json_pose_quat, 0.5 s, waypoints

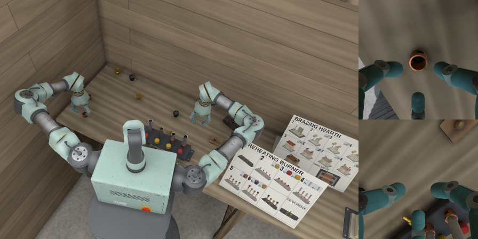R 515 -219 990, -1 0 -100, -100 1 1, 36, tips 0 -26 146, 23 13 146, -23 13 147. L 478 435 916, 0 0 -100, 100 -9 0, 44, tips 0 30 146, 26 -15 146, -25 -15 147. Base. Camera -409 -138 2232, 59 2 -81, 17 -98 10
{"right": {"position": [0.515, -0.219, 0.990], "rotation": [0.002, 0.704, -0.710, -0.002], "gripper": 0.036, "thumb": [0.000, -0.026, 0.146], "index": [0.023, 0.013, 0.146], "middle": [-0.023, 0.013, 0.147]}, "left": {"position": [0.478, 0.435, 0.916], "rotation": [0.001, 0.738, 0.675, 0.000], "gripper": 0.044, "thumb": [0.000, 0.030, 0.146], "index": [0.026, -0.015, 0.146], "middle": [-0.025, -0.015, 0.147]}, "base": [0.000, 0.000, 0.000]}

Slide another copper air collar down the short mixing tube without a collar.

{"right": {"rotation": [0.002, 0.704, -0.710, -0.003], "index": [0.022, 0.013, 0.146], "middle": [-0.022, 0.013, 0.147]}, "left": {"position": [0.480, 0.439, 0.896], "rotation": [0.002, 0.894, 0.448, 0.002], "gripper": 0.038, "thumb": [0.000, 0.027, 0.147], "index": [0.024, -0.013, 0.147], "middle": [-0.024, -0.014, 0.147]}, "base": [0.000, 0.000, 0.001]}
